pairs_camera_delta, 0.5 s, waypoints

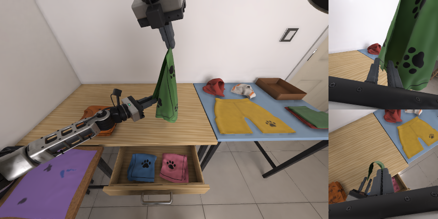R 19 -203 336, 32 35 88, 92 9 -37, 2. L -53 -45 497, 80 -40 44, 60 54 -59, 18. Base. Head 0 42. Camera 1329, 0 -74 -67

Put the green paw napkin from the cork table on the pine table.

R: position x=+1 y=+0 z=+0 rotation rx=+0.1 ry=-0.2 rz=-0.2 grip=-2 | L: position x=+0 y=+0 z=+0 rotation rx=-0.5 ry=+0.0 rz=+0.0 grip=-9 | base forward=+0 left=+0 turn_left=+0.0 | head pan=-0.1 tilt=+0.0
